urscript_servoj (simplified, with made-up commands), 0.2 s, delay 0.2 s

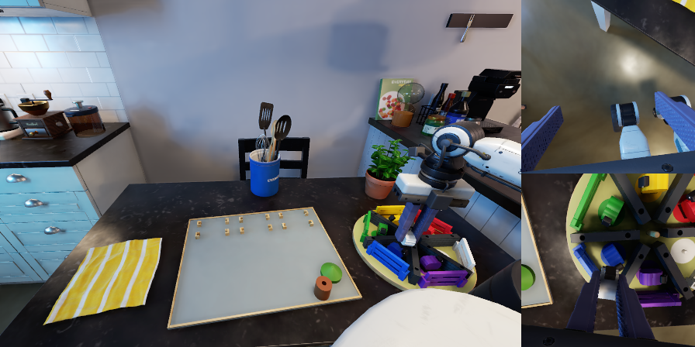R joints 98 127 -89 114 -91 98 39, 169 -584 118, 0 1 -100, -78 -62 -1, 21. L joints 104 49 -88 115 104 -98 67, 396 194 200, 0 0 -100, 0 -100 0, 128. Torso joints 303. Base. Head -42 31. Camera 137 -60 526, 64 -57 -51, -67 -74 0
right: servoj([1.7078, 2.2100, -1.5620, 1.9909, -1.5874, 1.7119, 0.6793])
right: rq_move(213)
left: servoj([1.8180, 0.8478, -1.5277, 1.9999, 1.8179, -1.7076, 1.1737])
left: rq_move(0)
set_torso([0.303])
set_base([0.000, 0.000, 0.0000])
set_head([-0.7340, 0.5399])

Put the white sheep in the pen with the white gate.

right: servoj([1.6277, 2.2550, -1.5051, 1.7089, -1.5925, 1.6816, 0.5804])
right: rq_move(255)
left: servoj([1.8161, 0.8473, -1.5291, 2.0014, 1.8150, -1.7055, 1.1748])
set_torso([0.305])
set_base([0.000, 0.000, -0.0001])
